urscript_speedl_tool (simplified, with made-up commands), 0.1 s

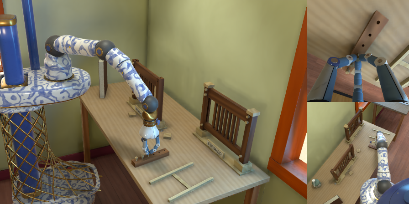R 11 883 1275, 0 100 0, 55 -1 -84, 7, tips 0 -12 146, 10 6 146, -9 5 146. Base. Camera 1635, 2 44 90, 100 -4 0

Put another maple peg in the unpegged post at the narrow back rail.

speedl(in_tool([0.039, -0.083, -0.079, -0.29, 0.15, -0.04]), a=5)
rq_move(255)
set_thumb([0.000, 0.000, 0.000])
set_index([0.000, 0.000, 0.000])
set_middle([0.000, 0.000, 0.000])
set_base([0.000, 0.000, 0.00])
